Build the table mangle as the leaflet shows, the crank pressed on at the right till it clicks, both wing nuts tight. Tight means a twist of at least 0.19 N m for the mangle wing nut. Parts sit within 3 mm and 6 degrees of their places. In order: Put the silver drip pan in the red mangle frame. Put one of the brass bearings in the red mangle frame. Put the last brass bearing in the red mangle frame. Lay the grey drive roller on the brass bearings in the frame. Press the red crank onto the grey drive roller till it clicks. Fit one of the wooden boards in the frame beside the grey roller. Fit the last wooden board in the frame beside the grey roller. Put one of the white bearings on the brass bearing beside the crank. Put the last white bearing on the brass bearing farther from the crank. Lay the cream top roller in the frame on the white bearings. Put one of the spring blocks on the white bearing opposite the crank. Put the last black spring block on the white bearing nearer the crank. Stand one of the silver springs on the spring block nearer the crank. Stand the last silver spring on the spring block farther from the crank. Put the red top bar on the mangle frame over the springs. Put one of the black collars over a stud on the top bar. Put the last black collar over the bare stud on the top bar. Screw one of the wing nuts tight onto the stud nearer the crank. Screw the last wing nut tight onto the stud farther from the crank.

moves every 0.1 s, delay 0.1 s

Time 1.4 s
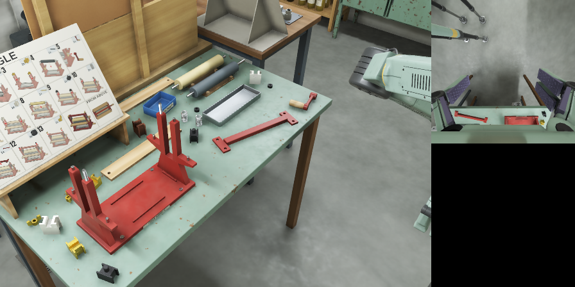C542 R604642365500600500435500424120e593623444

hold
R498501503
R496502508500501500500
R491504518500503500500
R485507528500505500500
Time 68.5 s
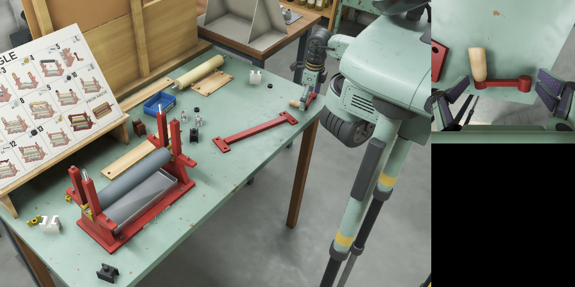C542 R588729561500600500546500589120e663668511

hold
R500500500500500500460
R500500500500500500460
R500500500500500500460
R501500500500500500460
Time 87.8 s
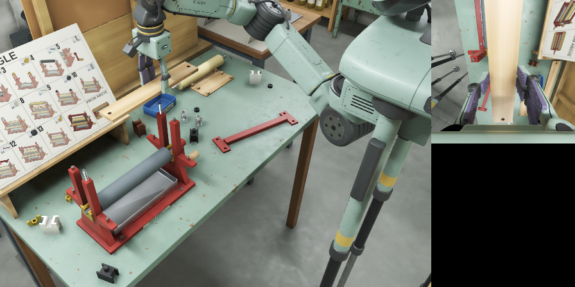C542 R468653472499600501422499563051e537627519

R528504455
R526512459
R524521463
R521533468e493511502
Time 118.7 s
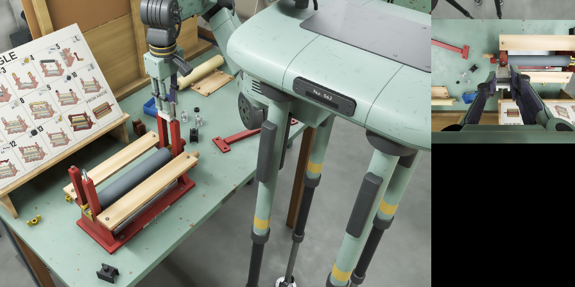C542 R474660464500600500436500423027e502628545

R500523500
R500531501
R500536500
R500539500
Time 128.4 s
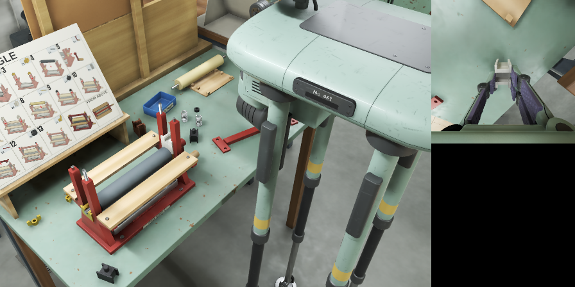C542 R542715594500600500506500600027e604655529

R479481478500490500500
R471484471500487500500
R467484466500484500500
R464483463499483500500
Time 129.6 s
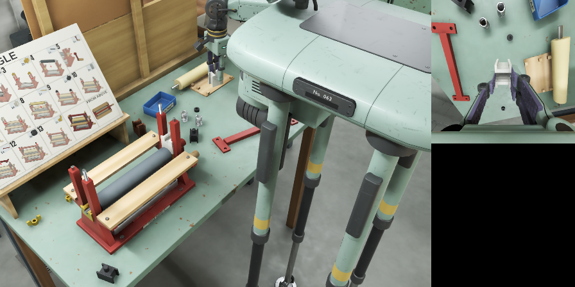C542 R500693550501600500440500580027e589641538

R462482461499482501500
R462482461499483501500
R462482461499483500500
R462482462499483500500
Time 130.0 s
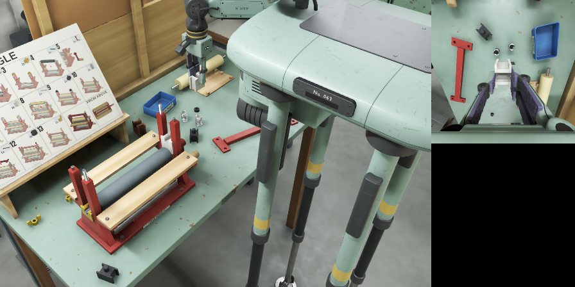C542 R485685533501600500422500562027e573635546

R462482461499482501500
R464483461499482501500e451493514
R466483459500482501500e445499515
R469485457500482500500
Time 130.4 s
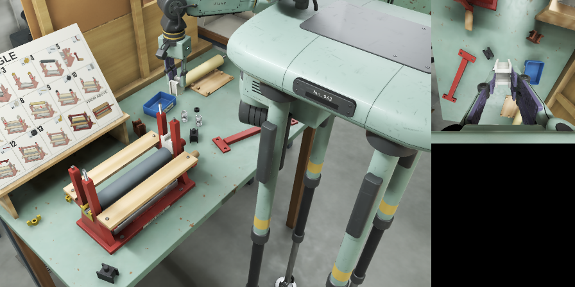C542 R470678516500600500408500539027e551631552

R474487454499483500500
R476487451499482500500e446495500
R478487451500482501500e443502500
R478488449499482501500
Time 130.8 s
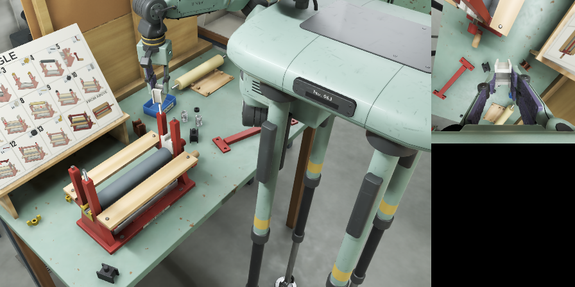C542 R460672495500600500401500514027e528628552

R478488449499482500500
R479488450499482500500e443495483
R478487449500482500500e439502481
R478488450500482500500e443499475
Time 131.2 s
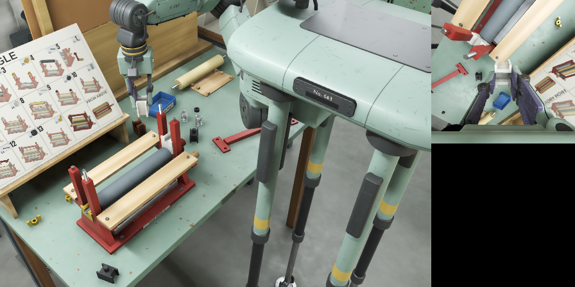C542 R451667474501600500401501488027e503626544

R479488449499482500500
R479488450499483501500
R479488451499483501500
R478488450499482501500e451506461
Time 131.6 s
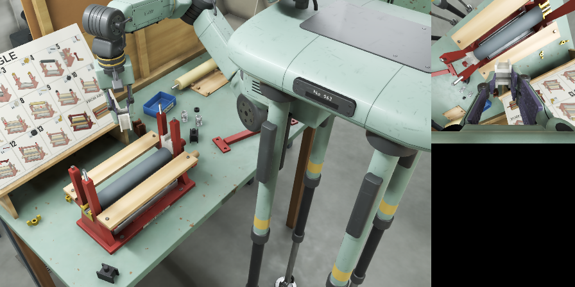C542 R442662452501600500407501463027e484623529

R478488449499482501500e453509458
R479489450500482501500e462502454
R479488451500482501500
R479487450500482501500
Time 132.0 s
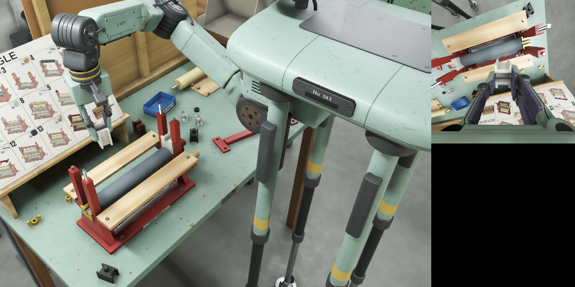C542 R434656431501600500421501439027e466624509

R480489455500484501500
R483491462499487501500
R488493474499491501500
R493496485499494501500
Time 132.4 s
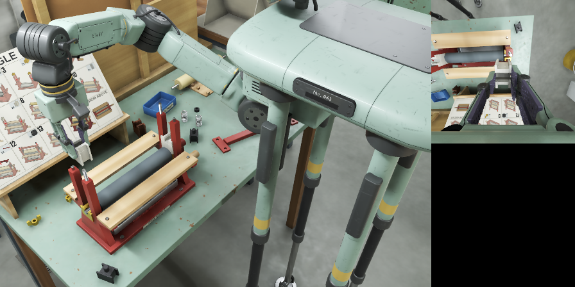C542 R427652414501600500434501425027e460623492

R496498494
hold
R499500500500500500500
hold
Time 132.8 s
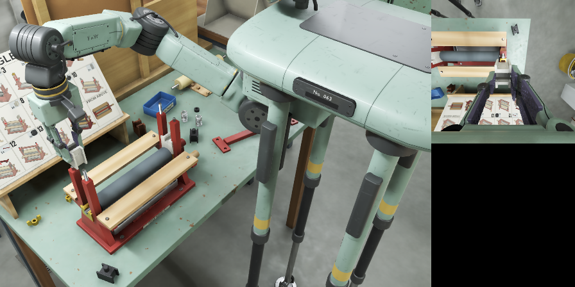C542 R426652412501600499436500423027e459623490

R500501500
R500503501
R499506501
R499512500
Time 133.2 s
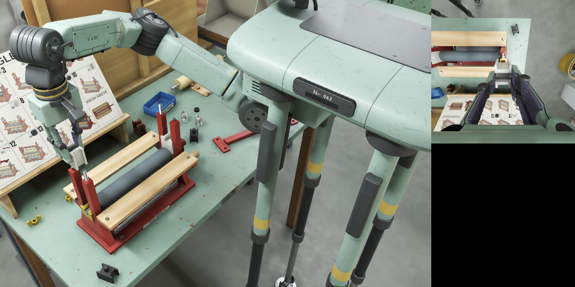C542 R426653412501600499436500423027e459624490

R499518500
R500520501
R500518501
R500515500
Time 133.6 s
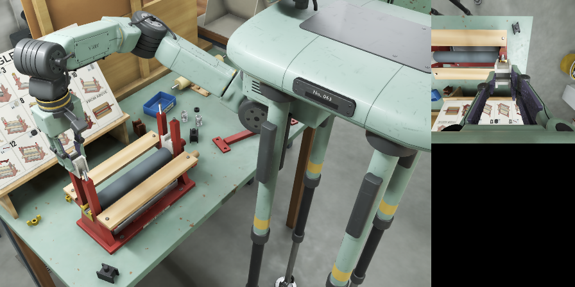C542 R426661412501600499436500423027e458627493

R500513500
R500517500
R500524500
R500532500
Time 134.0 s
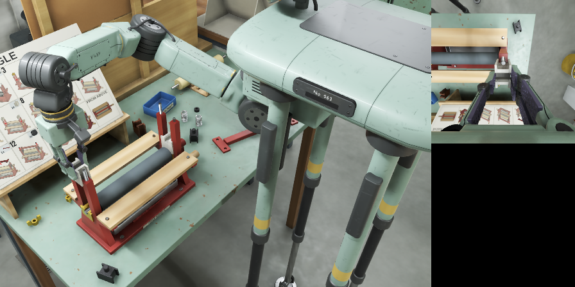C542 R426669412501600500436500423027e457631494

R500537500
R500539500
R500535500
R500529500
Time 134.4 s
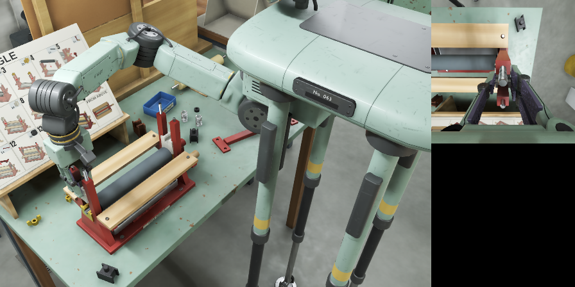C542 R426685412501600500436500423027e454638497

R500521500
R500513500
R500507500
hold
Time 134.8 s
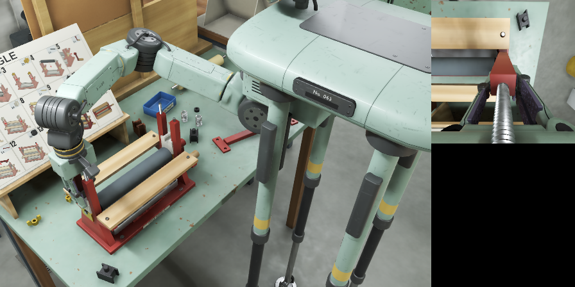C542 R426691412501600499436500423027e454641498

hold
R501501500500500499511
hold
R500501500
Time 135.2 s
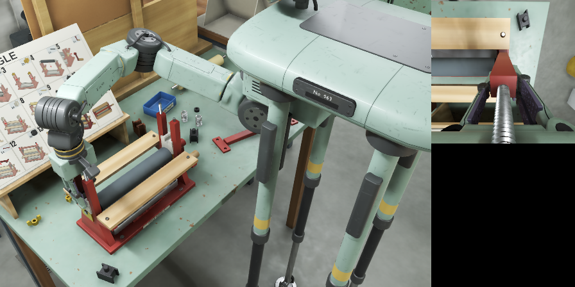C542 R426691412501600499436500423032e454641498

hold
hold
hold
R500495500
R500489500500500500527
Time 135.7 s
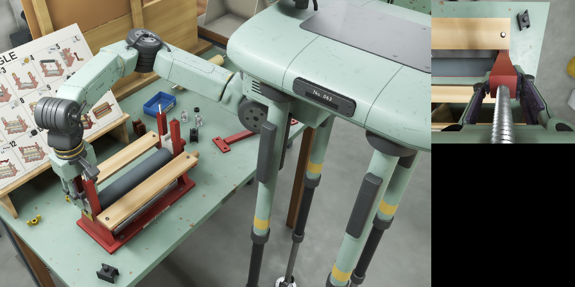C542 R426691412502600499436500423038e454641498

R500479500
R500470500
R500461500
R500456499
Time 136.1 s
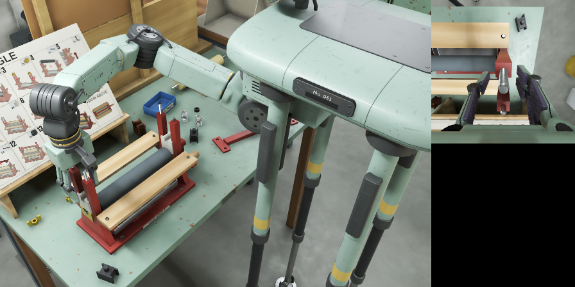C542 R426679412501600499436500423062e455636496

R501454499
R501455501
R501459504
R503464507501502500500
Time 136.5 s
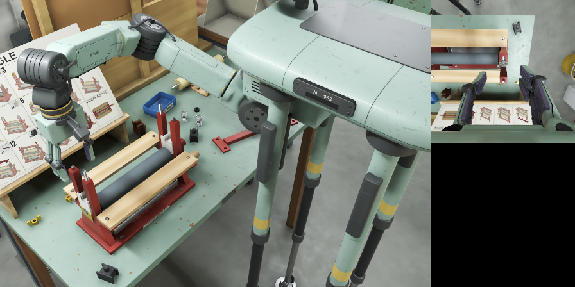C542 R426660413501600499436500423065e458627493

R506476516501504500500
R509489527500507500500
R512502540500509500500
R515511547500511500500
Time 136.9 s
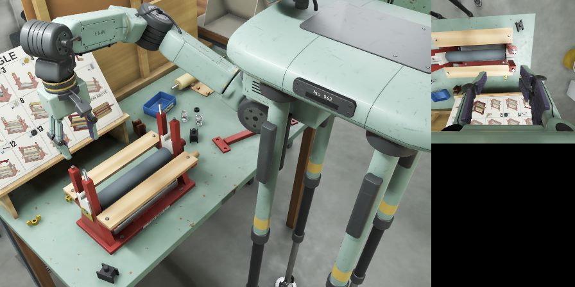C542 R430654424501600499429500429065e463624502

R516515549500512500500
R517516550500513500500
R517515549501512499500
R517516550501512499500
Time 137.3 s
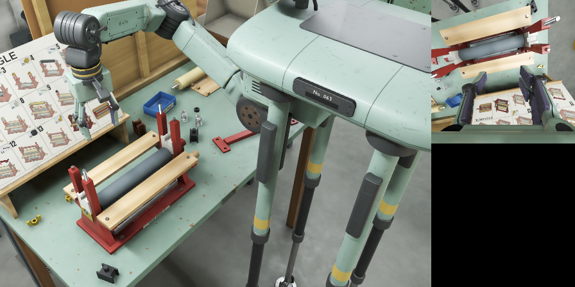C542 R436660445500600499418499443065e473628523

R516516550500512499500
R516516550500512499500
R516516550501512499500
R517516551501512499500
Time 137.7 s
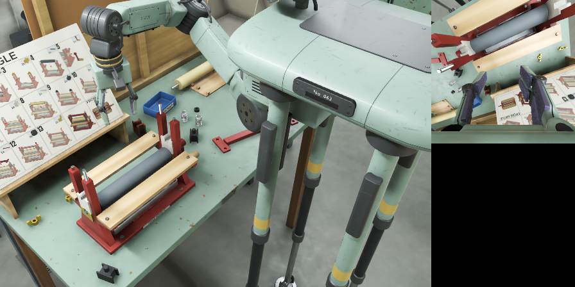C542 R443667467500600499409500459065e488634540

R517515550500512499500e549506529
R517516551500513500500e556499525
R517515549501512500500e551504521
R517516550501512500500e549510518
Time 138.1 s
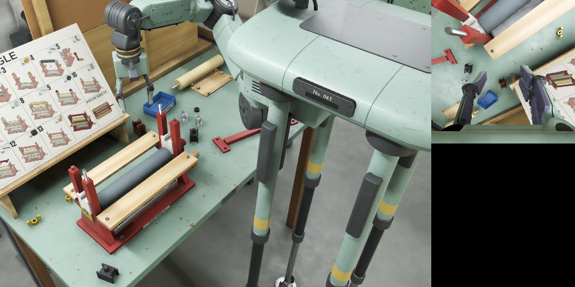C542 R450674488500600499403500476065e510637552

R516516550500512499500e552503512
R516515550500512499500e552501508
R517514549501512500500
R517516550501512500500
